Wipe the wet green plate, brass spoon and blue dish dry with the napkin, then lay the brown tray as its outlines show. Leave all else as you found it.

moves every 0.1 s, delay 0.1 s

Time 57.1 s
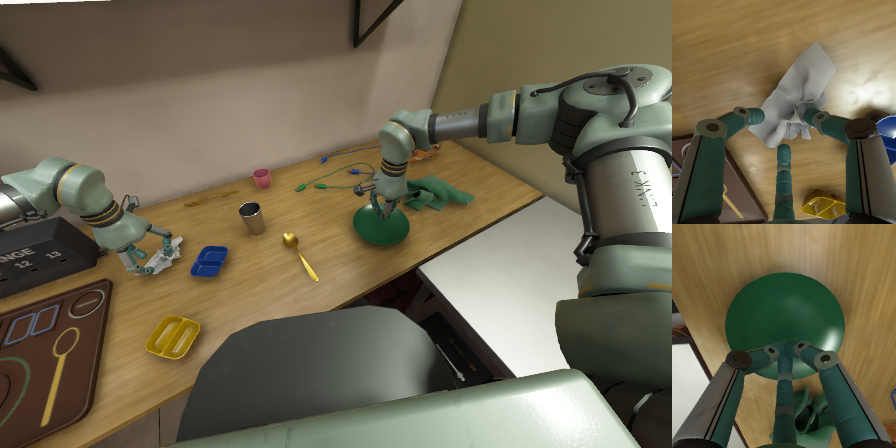C549 R535620363500600500511500599000t500493646i507504648m494505647e589535325 L383624331500600500572500569051t500534647i529483647m471483647e363550265 E491549

L523476498500495500500t500503500i503498500m497498500
L531482499500494500500t500512500i511494500m489494500
L534488499500494500500t500520500i518490500m482490500
L536493499500494500500t500522500i520489500m480488500
L536496498500495500500
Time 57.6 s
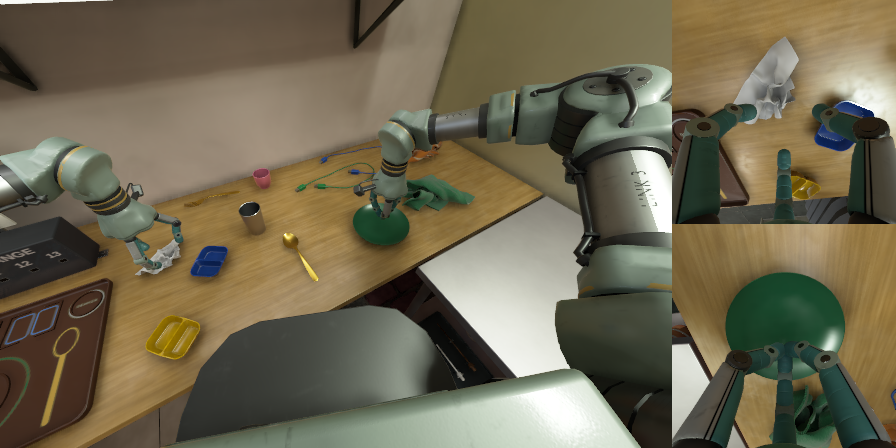C549 R535620363500600500511500599000t500493646i507504648m494505647e589535325 L396617331500600500566500575086t500552647i544475647m456475647e364547268 E491549

L537498498500495500500m492495499
L537499498500496500500
L537500498500496500500t500501500
L535500499500496499500
L532500499500495499500
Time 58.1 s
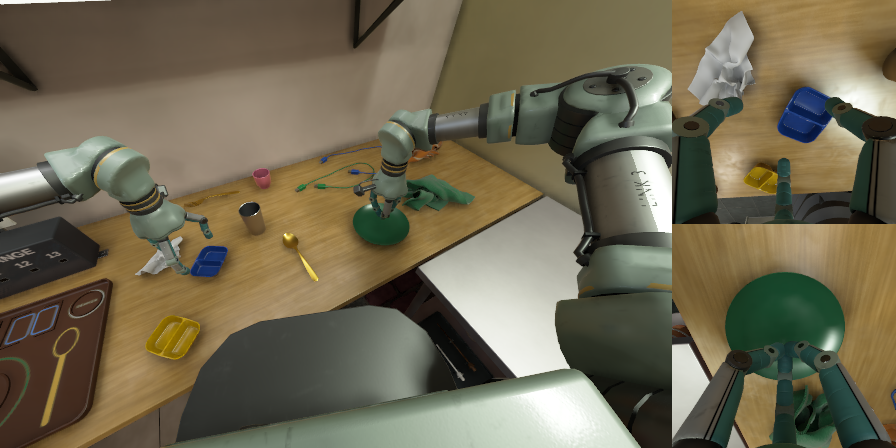C549 R535620363500600500511500599000t500493646i507504648m494505647e589535325 L412617330499600500561500579103t500559647i552470647m448470646e369547276 E491549

L527502499500495500500
L520503498500495500500
L512504499500496500500
L505503499
R500499499
